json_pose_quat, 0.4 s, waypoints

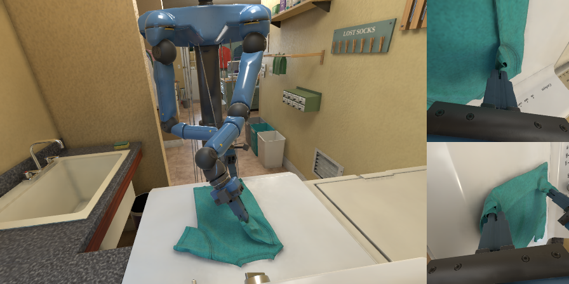R 390 36 971, 77 5 -64, 64 0 77, 2. L 637 13 993, 42 44 -80, 23 80 56, 2. Base. Camera 1113 -103 1478, -91 7 -40, 11 99 -7
{"right": {"position": [0.390, 0.036, 0.971], "rotation": [0.283, 0.632, 0.650, 0.315], "gripper": 0.002}, "left": {"position": [0.637, 0.013, 0.993], "rotation": [0.174, 0.173, 0.932, 0.267], "gripper": 0.002}, "base": [0.000, 0.000, 0.000]}

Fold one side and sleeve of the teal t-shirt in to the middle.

{"right": {"position": [0.385, 0.032, 0.971], "rotation": [0.285, 0.631, 0.647, 0.321], "gripper": 0.001}, "left": {"position": [0.638, -0.005, 0.987], "rotation": [0.172, 0.187, 0.926, 0.281], "gripper": 0.000}}
